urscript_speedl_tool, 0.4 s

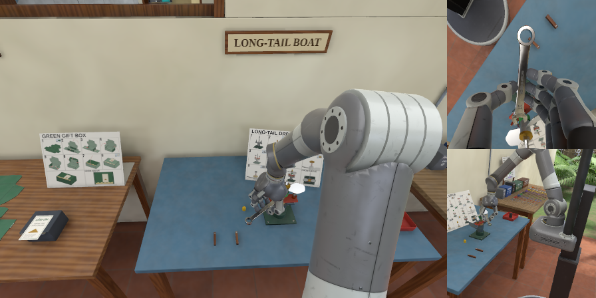R 169 708 514, -3 100 4, -64 -5 77, 12, tips 0 -18 175, 30 17 178, 0 16 178, -30 16 178. Base. Camera 928, 0 63 78, 100 0 0

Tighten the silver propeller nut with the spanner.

speedl(in_tool([-0.112, -0.081, -0.088, -0.05, 0.06, -1.01]), a=5)
rq_move(255)
set_thumb([0.000, 0.000, 0.000])
set_index([0.000, 0.000, 0.000])
set_middle([0.000, 0.000, 0.000])
set_ring([0.000, 0.000, 0.000])
set_base([0.000, 0.000, 0.000])
